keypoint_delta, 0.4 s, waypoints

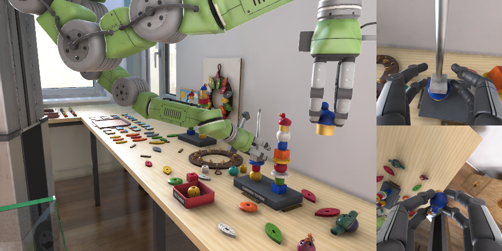R 230 83 457, 0 100 0, -42 0 -91, 17, tips 19 -15 144, 18 18 145, -18 12 144, -18 -17 145. L 245 294 930, 72 50 49, 57 0 -82, 45, tips 18 30 146, 18 -30 147, -18 -31 147, -18 31 147. Base. Camera 1191, 0 22 98, 100 -1 0

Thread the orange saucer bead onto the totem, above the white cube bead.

R500500500493500486506500514t500506497i500483493m500493497r501514494 L470500480502500496498500504t500500500i500500500m500500500r500500500 B500500500
